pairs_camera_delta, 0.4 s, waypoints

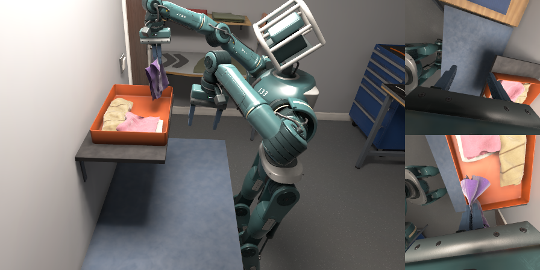R -175 -293 1161, 2 83 55, -100 2 0, 3. L 1 -37 946, -20 81 54, -98 -16 -13, 70. Base. Camera 1028, 6 -83 -56

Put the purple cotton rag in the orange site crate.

R: position x=-1 y=+8 z=+6 rotation rx=+0.1 ry=+0.9 rz=-1.3 grip=-2 | L: position x=+0 y=+0 z=+0
